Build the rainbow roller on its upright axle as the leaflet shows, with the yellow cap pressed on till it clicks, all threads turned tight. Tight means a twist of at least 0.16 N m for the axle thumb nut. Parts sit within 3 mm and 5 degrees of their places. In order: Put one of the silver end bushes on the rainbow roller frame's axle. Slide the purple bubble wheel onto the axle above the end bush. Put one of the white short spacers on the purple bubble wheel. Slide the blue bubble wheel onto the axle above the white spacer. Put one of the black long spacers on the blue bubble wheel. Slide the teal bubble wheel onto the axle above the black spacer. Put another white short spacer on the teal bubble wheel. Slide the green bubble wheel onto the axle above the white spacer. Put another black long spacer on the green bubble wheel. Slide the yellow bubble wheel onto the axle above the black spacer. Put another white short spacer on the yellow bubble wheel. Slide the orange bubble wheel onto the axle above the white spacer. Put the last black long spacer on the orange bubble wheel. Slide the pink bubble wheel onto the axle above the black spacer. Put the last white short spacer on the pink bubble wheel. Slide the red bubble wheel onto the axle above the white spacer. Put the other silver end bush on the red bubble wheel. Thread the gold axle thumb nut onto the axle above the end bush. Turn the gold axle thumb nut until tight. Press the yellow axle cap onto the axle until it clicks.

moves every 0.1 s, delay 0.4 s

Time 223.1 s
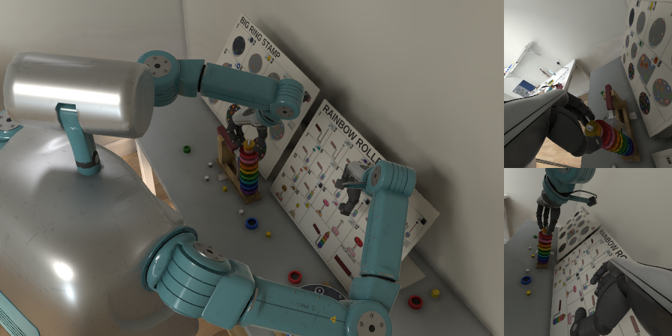C546 R553745457469595504511500599033t516514609i515580609m507544574e548727367 L501748502500600500590500455028t515475624i524432625m506432625e452689490

Li500505500m500499500
Lt501492499i499503499m500502499
L500500500500501500500t501486497i499505498m500505498
L500500500500507500500t501489498i499503499m500504499
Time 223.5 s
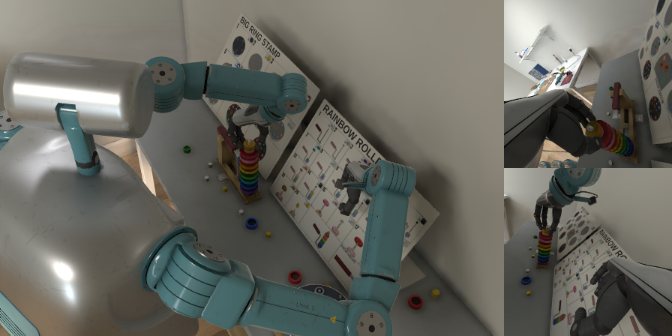C546 R553745457469595504511500599033t516514609i515580609m507544574e548727367 L501747503500600500595500468025t515476624i524436625m506436625e455690486

L500500500500516500500t501489497i499506498m500505498
L500500500500532500500t500487497i499508498m500506498e485497522
L500500501500544500500t499485496i499509497m500507497e477501530
L500500501500538500500m500506498
L500500500500525500500t498485496i498510497
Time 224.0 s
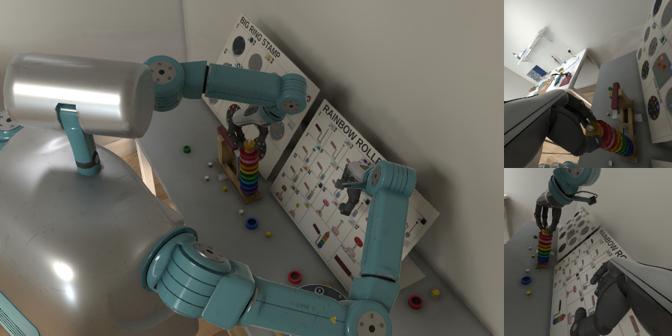C546 R553745456469595504511500599033t516514609i515580609m507544574e548727367 L501747502500600500592500461022t516474624i524437625m506437625e454688488

L501500500500519500500t497482495i498512496e490490509
L501500500500494500500t495481495i498513496m500503499
hold
Lt494481494
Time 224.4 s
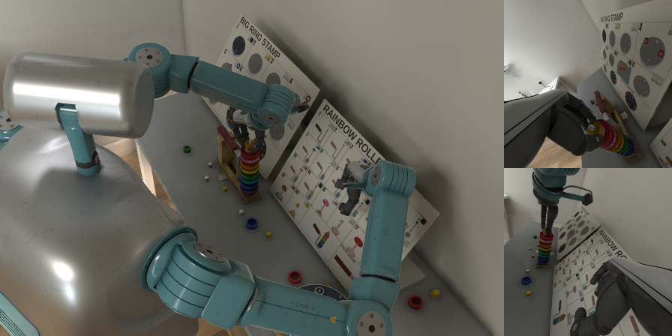C546 R553745457469595504511500599033t516514609i515580609m507544574e548727367 L501747503500600500563500422019t518473624i524437625m506441623e447688497

hold
hold
L500501500500505500500t496480493i499514495m500505498e497504504
L500501500500509500500t496479493i499515495e496505506
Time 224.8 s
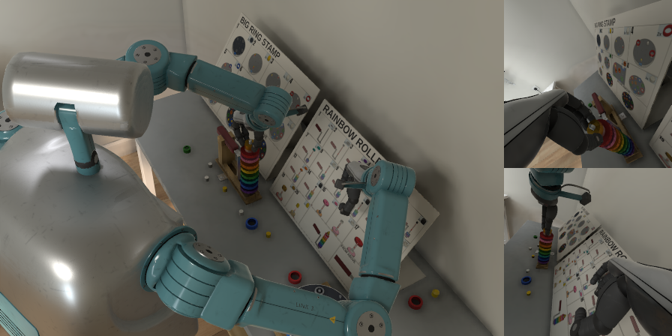C546 R553745456469595504511500599033t516514609i515580609m507544574e548727367 L501747502500600500561500421019t518472624i523436626m506441624e447687497

L501500500500510500500t495479493
L501500500500510500500e496494504
L502500500500510500500
L500500500500497500500
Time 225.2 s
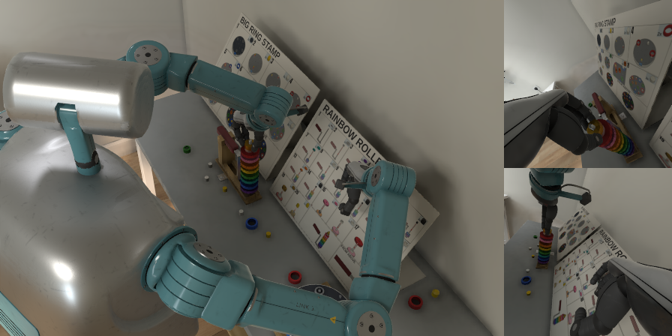C546 R553745456469595504511500599033t516514609i515580609m507544574e548727367 L501747502500600500558500419019t518472624i524436626m506441624e446689498

L500500500
Lt493479493
hold
hold
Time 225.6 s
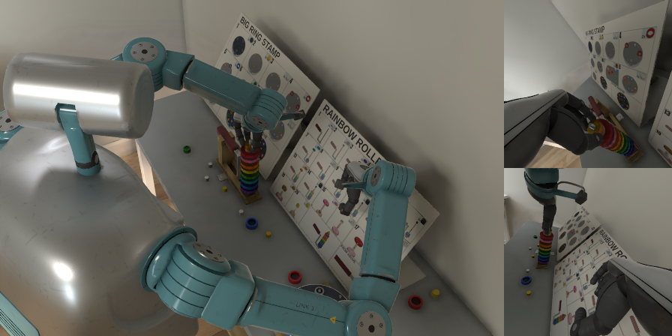C546 R553745456469595504511500599033t516514609i515580609m507544574e548727367 L501747502500600501549501413019t519472624i525435626m505442624e446688499

Lt496487496i498509497m500503499
Lt499498500i500502500m500501500
Lt500501500i500499500m500499500
Lt500502500i500499500m500498500
Lt500502500i500498500m500497500
Lt500502500i500498500m500497500
Lt499504500i499495500m500491501
Lt498503500i499496499m501491501
Lt498501500i499498499m501493501
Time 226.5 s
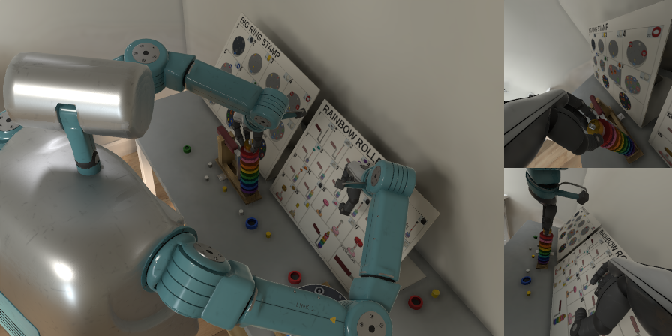C546 R553745456469595504511500599033t516514609i515580609m507544574e548727367 L501747502500600501554501416023t518474624i526433626m505440624e446688499

hold
Lt499499500
Li499500500
hold
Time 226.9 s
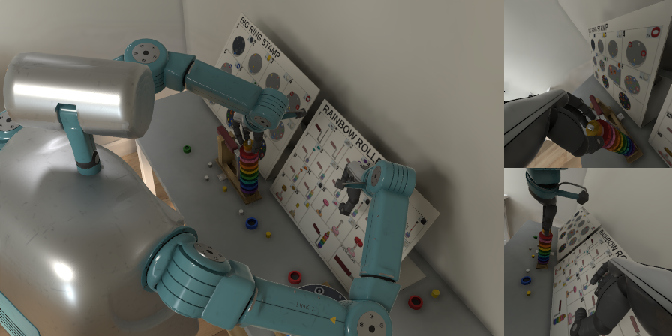C546 R553745456469595504511500599033t516514609i515580609m507544574e548727367 L501747502500600501553501415033t517478624i525429625m506431625e446688499

hold
Ri500500501
Rt500496506i500505508m499500508
Rt501489513i502514514m498507528
Rt498480514i506521513m498533546
Rt499478509i506519507m500557542
Rt500485503i506510502m501554524
Rt500493500i504504500m502532505
